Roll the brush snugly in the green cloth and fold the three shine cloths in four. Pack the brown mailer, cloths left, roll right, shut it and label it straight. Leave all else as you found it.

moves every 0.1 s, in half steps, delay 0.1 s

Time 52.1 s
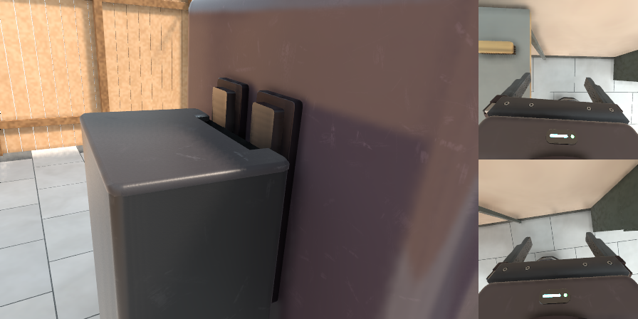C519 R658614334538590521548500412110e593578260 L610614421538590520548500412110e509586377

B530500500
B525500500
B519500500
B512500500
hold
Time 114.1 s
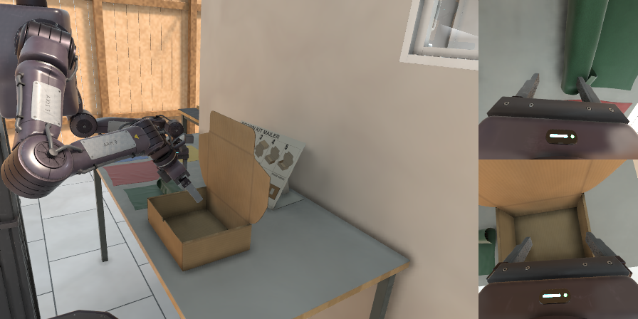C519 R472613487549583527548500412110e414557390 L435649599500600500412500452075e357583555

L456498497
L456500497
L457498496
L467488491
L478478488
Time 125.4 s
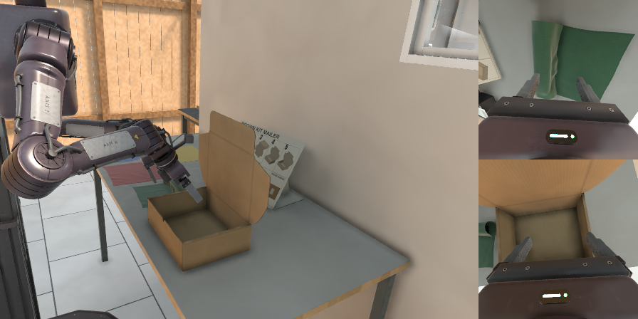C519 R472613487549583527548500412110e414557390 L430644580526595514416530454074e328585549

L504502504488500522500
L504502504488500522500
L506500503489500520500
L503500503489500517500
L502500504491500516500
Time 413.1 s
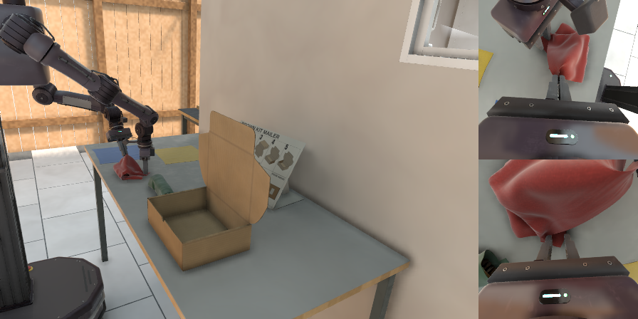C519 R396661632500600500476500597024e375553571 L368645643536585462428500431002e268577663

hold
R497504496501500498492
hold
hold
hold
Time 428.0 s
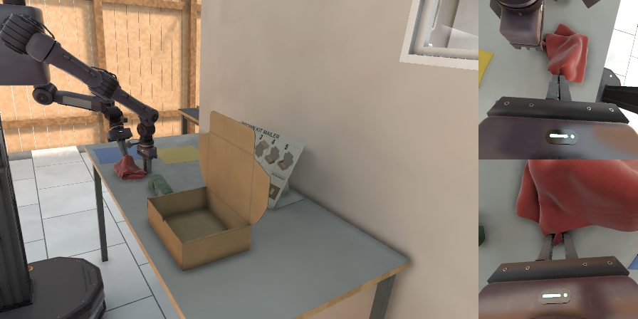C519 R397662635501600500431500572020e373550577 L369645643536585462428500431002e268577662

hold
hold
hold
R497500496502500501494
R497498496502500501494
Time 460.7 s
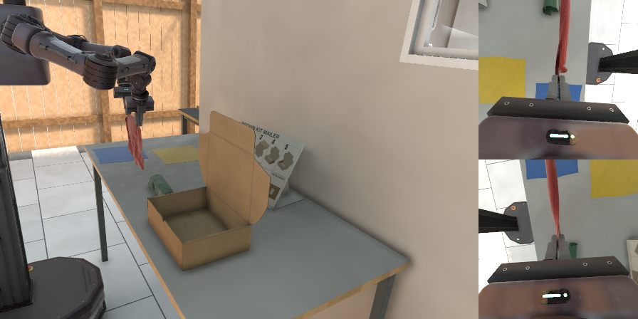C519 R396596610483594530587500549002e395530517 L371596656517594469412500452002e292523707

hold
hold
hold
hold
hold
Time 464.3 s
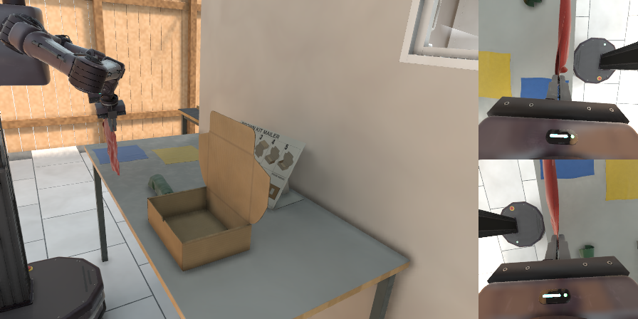C519 R371602603492594534587490547002e390531507 L346602648524594475413510452002e271524709

R516512509 L517512511
R518514510 L516512513
R518516510 L518514512
R518516510 L520516513
R519518510 L520518513
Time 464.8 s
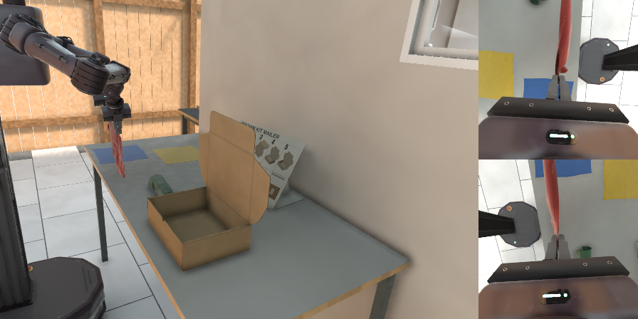C519 R377606606492594534587490547002e391533509 L352606651525593475413510452002e274526709

R519520510 L520518513
R522522510502500501500 L520520513
R523524512 L522522514
R523524512 L522524514
R524526511 L522524514e520506497
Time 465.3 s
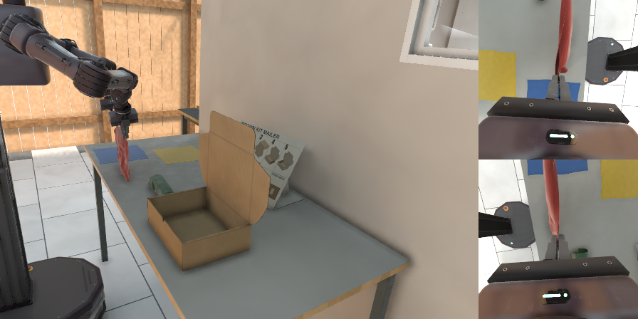C519 R382611609492593535587490548002e391535511 L357611655525594475413510452002e277528708

R522528510 L522524514e520506497
R522528510 L524524515501500498500e522510494
R524526511 L522526514e522512494
R521526511 L522526514
R521526511 L522524514
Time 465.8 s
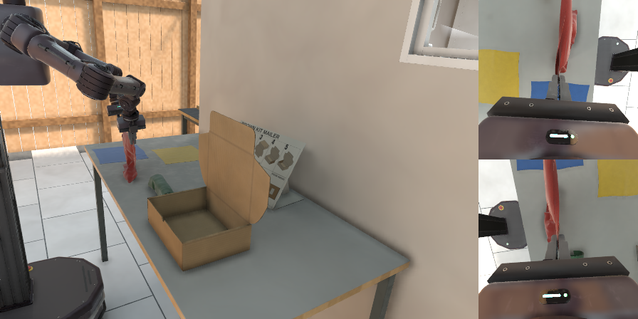C519 R389619613492593535587490548002e391538516 L365619658525593475413511452002e283531707

R524526511501500498500 L522524514501500498500
R522526510502500496500 L522524514502500496500
R520524509 L520522513
R519524508502500496500 L518520512502498496500
R519522508502500496500 L517520511
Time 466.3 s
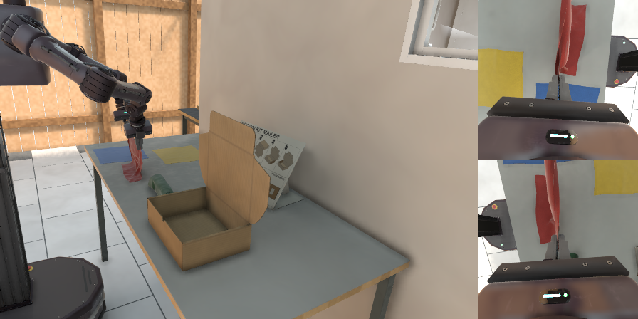C519 R396626616493593535587488548002e391541520 L371626662527593475413513452002e287534705

R516520509504502497500e501502514 L515518510504500497500
R516518509 L515516510
R515516506502500496500 L513516509502500496500
R512516504 L510514507
R506510501 L504508505
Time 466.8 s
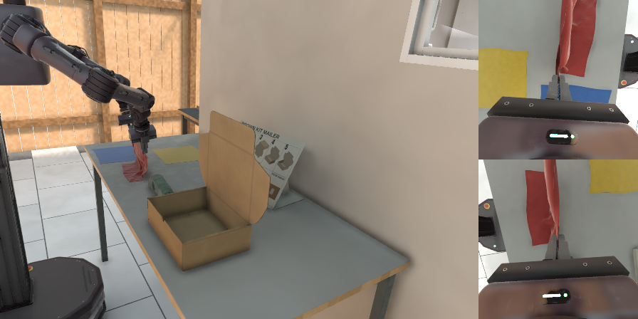C519 R400631619496593536587485548002e391541523 L375631664529593476413515452002e290536703

R503502499
hold
hold
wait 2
R508506502 L506504506
R515512506503500499500 L513510509503500499500
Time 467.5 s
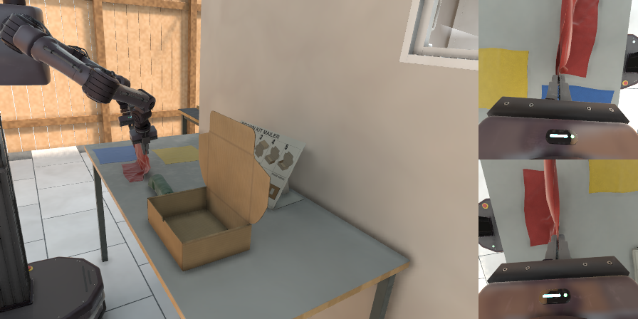C519 R400632619496593537587485548002e391542524 L376631665530593476413516452002e291537703

R519514508 L518512510
R519514508502502496500 L516514509
R517514507 L513514509502500496500
R514516503502500496500 L512514507
R512514504 L510514507504498497500
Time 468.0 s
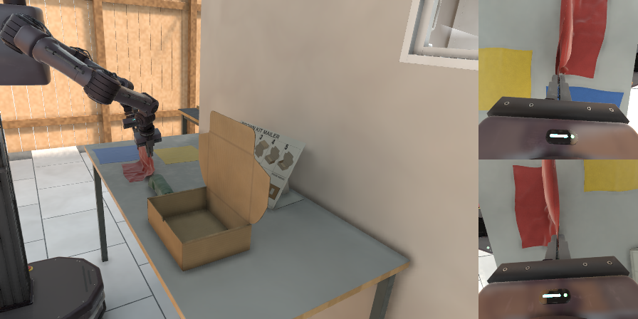C519 R406636622498593538587483547002e391543528 L381636667531592477414517453002e294539701

R512514504502500496500 L510514507
R509516500 L509514505504500497500
R505516498505502496500 L505512503503500495500
R501514498507502490500 L500512500506500489500
R496512495509500484500 L496510498510500485500
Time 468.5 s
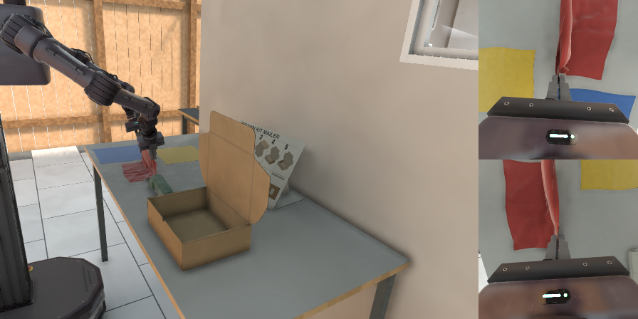C519 R408640623501592540586479546002e390545528 L383640668534592480414521453002e294541700

R493510492510500481500 L491508495512500482500
R490510490511500479500 L489508494510500481500
R490510490511500479500 L488510493510500481500
R488510489510500481500 L486510492511500479500
R486512488510500481500 L484510491510500481500
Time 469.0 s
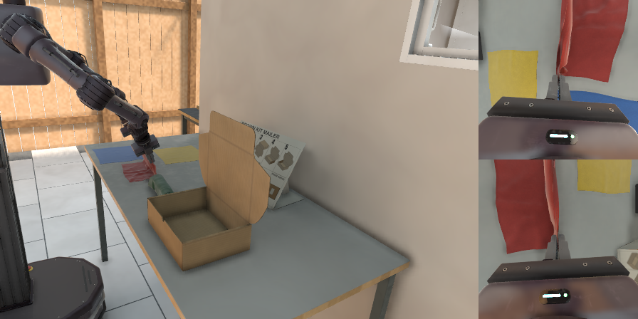C519 R406643622517586548580460544002e387548520 L381643667549586488419540456002e286543700

R484514487511500483500 L483510489510498482500
R484514484510502485500 L482512490510498482500
R481514485509502484500 L480514487509500484500
R479514484510500482500 L480512487509500484500e489512494
R479514484510500482500 L479514489509500484500e492512493
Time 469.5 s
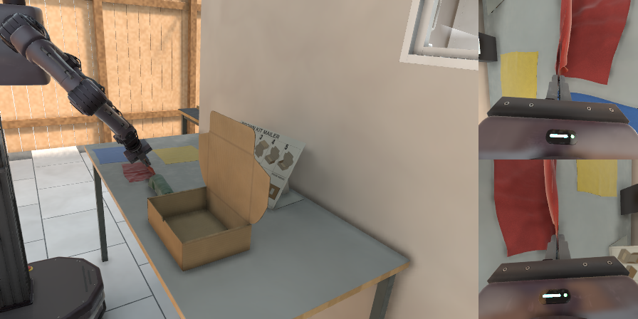C519 R402647619529578555573445539002e383551514 L377647664562578495427555460002e280546699

R479514484509500484500 L479514489509500484500
R481514485508500486500 L479514489509500487500
R483516486507500488500 L482514490508500489500
R483514489506502489500 L484512491506498489500
R483514489505502491500 L482514490506498489500
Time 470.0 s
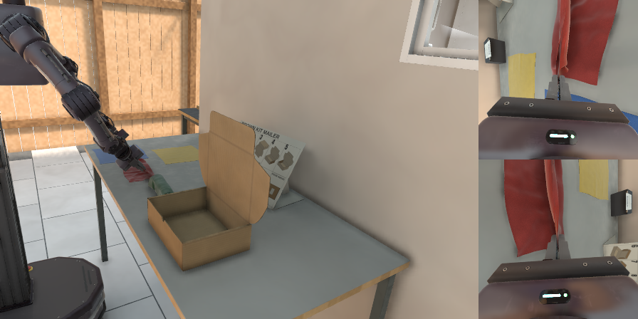C519 R397651615539570561565433535002e378555513 L372651661571570500434567465002e278551697

R483514489505500491500e492512507 L484512491506500489500
R485512490505500491500 L484512491505500491500
R487512491505500491500 L486512492504500493500
R487512491505500491500 L486512492504500493500
R486510492505500491500 L487510495505500491500
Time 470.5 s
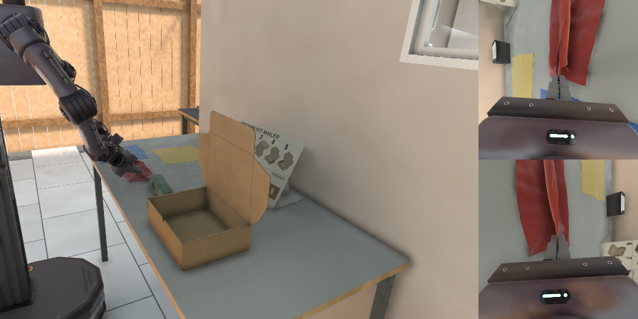C519 R393655613544564563560427532002e375559515 L368654659577564503440573468002e277555693

R489508492504500493500 L488510493504500493500
R489508492503500495500 L489508494505498496500
L493504496504498497500
hold
hold
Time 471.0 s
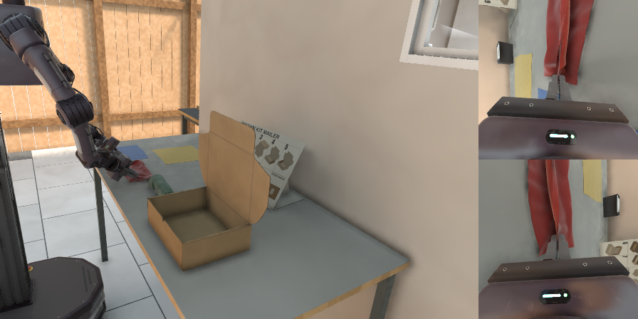C519 R391657612547560565556423530002e373561515 L366657657580560505444577470002e276558691

R500500500 L501498498498500499500
L504498497
R501498503 L505498496
R501496503 L506498494
hold
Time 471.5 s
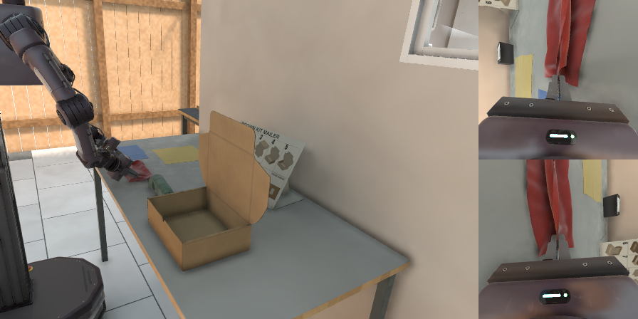C519 R391657613547560565556423530002e373561516 L367657657580560505444577469002e277559691

L499498497498500499500
L498498499
hold
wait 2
R499498502501500498509 L498498499501500498510
R499496502501500498521 L501496498503500499522
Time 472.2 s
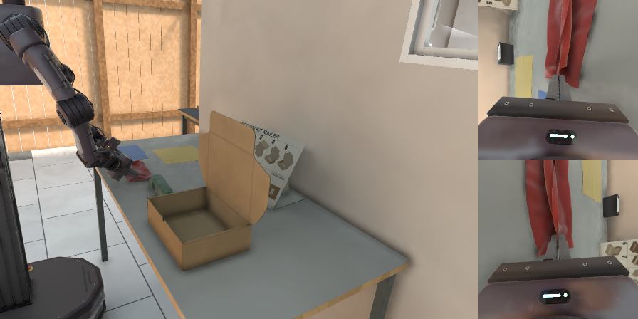C519 R391657613547560565556423530002e373562516 L367656657580560504444577469002e277559690

R499494502 L501494498
R500492500
L498496499
hold
hold
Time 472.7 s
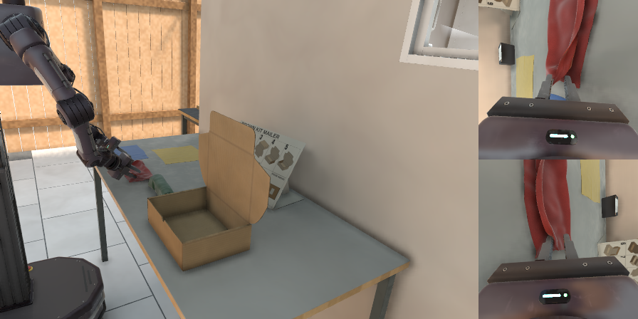C519 R391656613547559565556423530023e373561516 L368656657580560505444577470024e277558691

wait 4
R499498502 L500498500
hold
hold
hold
R495498488 L488498501
R490496476498500499503 L478498504
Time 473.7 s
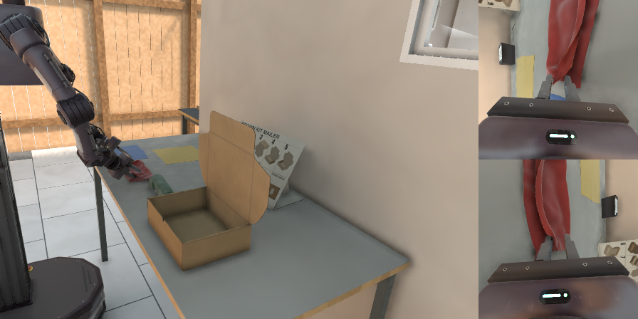C519 R391655613547559565556423530023e373561515 L368655657580559505445577470024e276558691

R487494470 L470494504499500502500
R489492469499500502500 L469490506499500502503
R491490466498500504500 L468490508498500504500
R495486463496500507504 L467486510496500507504
R498482467494500511500 L473480513494500511500e485464528
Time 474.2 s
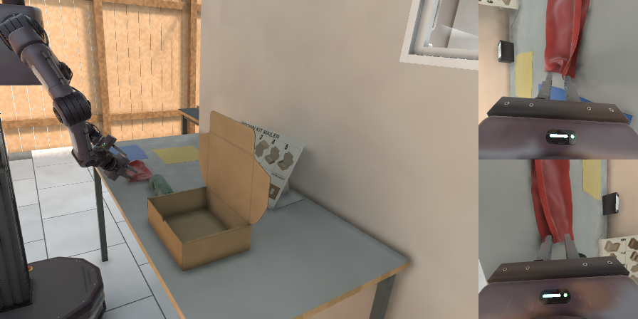C519 R389654605546562564557424532027e374557508 L360654659579562504442575469028e271554695

R502476471493500512500 L477476513493500512500e488460530
R503474477490500519500 L485476510489500517500
R507474483487500525500e526450478 L490474510485500524500
R507472490487500525500 L496472512487500525500
R508472493488500523503 L501472510488502523503
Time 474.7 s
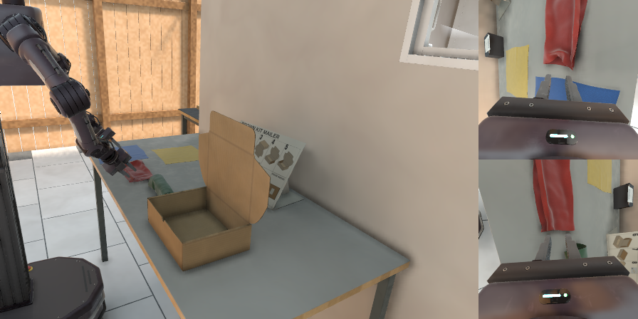C519 R390647599535574557569439538027e379545500 L355647662567574498431561462028e268542703

R509474496490500519500 L504474509489502521500
R509476500491500516500 L505476507490500518500
R504486500494498511500 L503486504
L500494500498500504503
R496500498500500500500
